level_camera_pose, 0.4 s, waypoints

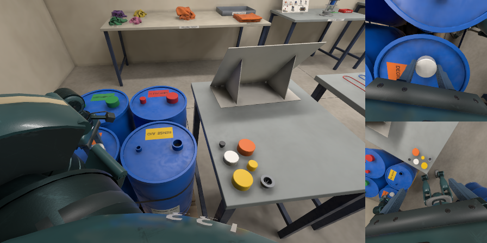R 212 21 242, 0 100 0, 77 0 -64, 110. L -302 473 349, 0 100 0, 5 0 -100, 49. Base. Head 40 44. Camera 499, 0 69 72, 100 0 0
R553505311500600500577500436110 L424618337500600500505500400049 B500500500 E500500

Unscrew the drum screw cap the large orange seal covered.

L424618338500600500534500406039
